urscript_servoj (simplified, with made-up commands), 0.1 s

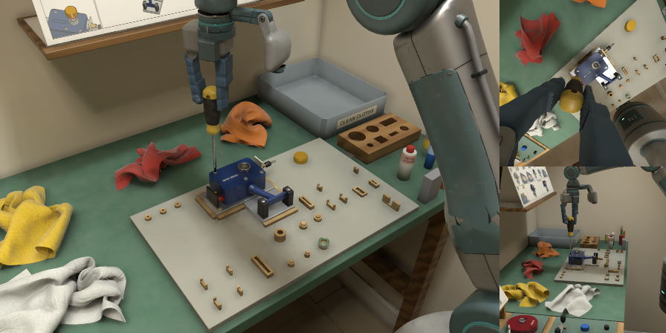R joints 4 31 74 1 76 -121, 640 -44 255, -2 1 -100, -89 -45 2, 31. Torso joints 113. Base. Camera 13 436 695, 59 -53 -60, -66 -75 0
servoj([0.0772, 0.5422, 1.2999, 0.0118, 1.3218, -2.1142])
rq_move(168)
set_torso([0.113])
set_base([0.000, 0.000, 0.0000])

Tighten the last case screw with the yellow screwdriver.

servoj([0.0737, 0.5289, 1.3304, 0.0313, 1.3002, -1.6366])
rq_move(195)
set_base([0.000, 0.000, 0.0005])
